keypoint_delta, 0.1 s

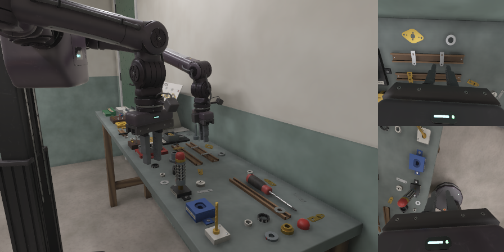R -94 240 607, 0 100 0, -69 0 -72, 23. L 62 331 1049, 7 100 3, 39 0 -92, 23. Base. Camera 411, 0 26 97, 100 1 0

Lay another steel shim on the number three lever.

R500500500 L506519499504500503499500501 B500500500
